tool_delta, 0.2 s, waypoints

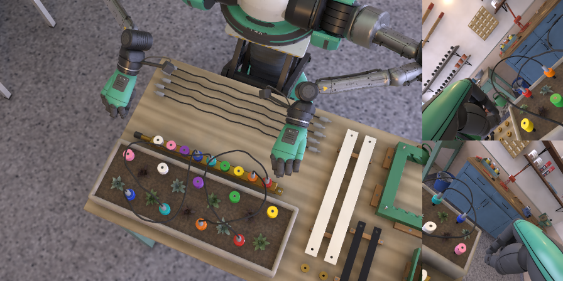R -324 1161 537, -20 97 -14, -40 -21 -89, 0, tips 15 40 125, 17 53 126, 7 44 74, -10 40 66, -21 39 60. L 98 1162 356, -3 88 -46, 43 43 79, 0, tips 15 -40 124, 17 -51 125, 7 -43 71, -10 -40 63, -22 -40 57. Base. Camera 1413, -6 93 36, 100 7 0

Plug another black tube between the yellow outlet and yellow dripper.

R501472516501483498500t501507497i501491497m500500497r500500497l501500497 L481532513493483503500t500496499i501505498m500500499r500499498l500500499 B500500500
